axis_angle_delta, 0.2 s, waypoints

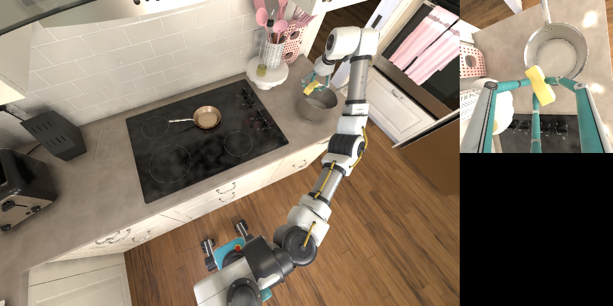R 611 -697 182, 25 -24 -94, -69 64 -34, 32, tips 0 -21 199, 22 14 201, -19 9 199. Base. Camera 169 -43 821, 39 -18 -90, -43 -90 -1

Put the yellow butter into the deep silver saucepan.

position: 0.0 0.1 0.1; rotation: -0.81 0.50 -0.30 0.1; gripper: 1.6; thumb: 0.0 0.0 0.1; index: -0.5 -0.3 -0.2; middle: 0.1 0.1 0.0
base: -0.3 -2.7 0.1
